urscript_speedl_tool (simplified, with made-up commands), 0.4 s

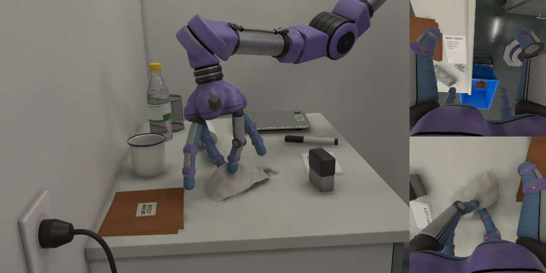R 29 364 888, 16 97 -16, -70 23 67, 0, tips 0 -8 180, 116 0 177, 0 10 181, -115 0 177. L 543 221 404, 0 100 0, -77 0 64, 195, tips 0 110 179, 110 0 179, 0 -110 179, -110 0 179. Camera 408, -2 32 95, 100 6 0

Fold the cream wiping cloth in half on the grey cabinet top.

right: speedl(in_tool([-0.003, 0.051, 0.028, -0.11, -0.01, 0.00]), a=5)
right: rq_move(255)
right: set_thumb([0.000, 0.000, 0.000])
right: set_index([0.000, 0.000, 0.000])
right: set_middle([0.000, 0.000, 0.000])
right: set_ring([0.000, 0.000, 0.000])
left: speedl(in_tool([0.000, 0.000, 0.000, 0.00, 0.00, 0.00]), a=5)
left: rq_move(0)
left: set_thumb([0.000, 0.000, 0.000])
left: set_index([0.000, 0.000, 0.000])
left: set_middle([0.000, 0.000, 0.000])
left: set_ring([0.000, 0.000, 0.000])
